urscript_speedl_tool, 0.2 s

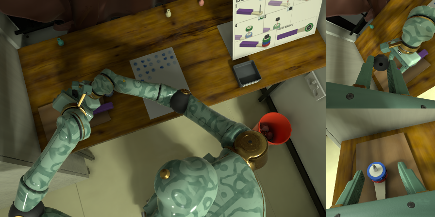R -359 1128 333, -73 61 -29, -37 0 93, 62. L -288 885 300, -27 70 66, 68 63 -39, 25. Base. Camera 1223, 0 96 28, 100 0 0

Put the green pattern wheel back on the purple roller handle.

speedl(in_tool([-0.130, 0.101, -0.143, 0.00, 0.00, 0.00]), a=5) # right
rq_move(112) # right
speedl(in_tool([0.000, 0.000, 0.000, 0.00, 0.00, 0.00]), a=5) # left
rq_move(222) # left
set_base([0.000, 0.000, 0.00])
